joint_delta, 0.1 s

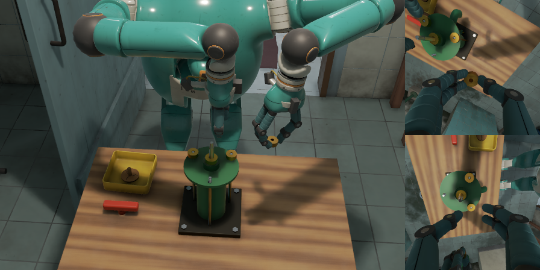R joints 137 37 -77 75 -63 100 77, 485 31 301, -13 2 -99, -99 9 13, 34, tips 0 -27 145, 12 25 146, -12 25 146. L joints 142 69 -96 96 -61 82 163, 528 150 288, 5 -14 -99, -32 94 -15, 15, tips 0 16 145, 12 -16 145, -12 -16 145. Torso joints 371. Base. Camera 1347 -26 1049, -74 1 -67, 3 100 -1

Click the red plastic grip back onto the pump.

R482593502590491501492499t500500500i500500500m500501500 L501407500452499474568485t500480491i500514495m500518492 B500500500
